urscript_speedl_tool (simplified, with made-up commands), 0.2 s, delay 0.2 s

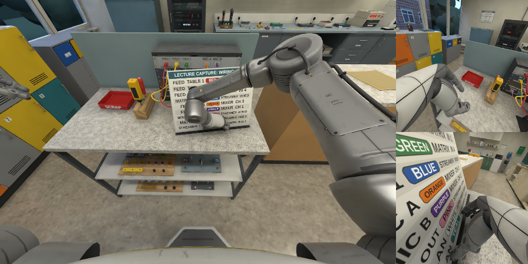R 90 517 511, -2 91 40, 100 0 5, 94, tips 10 -3 134, 24 106 136, 7 107 136, -11 108 132. L -471 190 315, 46 76 45, 71 0 -71, 16, tips 15 -28 134, 16 -74 135, 7 -46 80, -11 -44 71. Base. Head 0 48. Camera 1412, 0 74 67, 100 0 0

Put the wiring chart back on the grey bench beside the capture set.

right: speedl(in_tool([0.021, -0.004, 0.005, 0.00, -0.01, -0.03]), a=5)
right: rq_move(26)
right: set_thumb([-0.002, 0.005, 0.000])
right: set_index([0.000, 0.000, 0.000])
right: set_middle([0.000, 0.000, 0.000])
right: set_ring([0.000, 0.000, 0.000])
left: speedl(in_tool([0.000, 0.000, 0.000, 0.00, 0.00, 0.00]), a=5)
left: rq_move(215)
left: set_thumb([0.000, 0.000, 0.000])
left: set_index([0.000, 0.000, 0.000])
left: set_middle([0.000, 0.000, 0.000])
left: set_ring([0.000, 0.000, 0.000])
set_base([0.000, 0.000, 0.00])
set_head([0.00, 0.00])
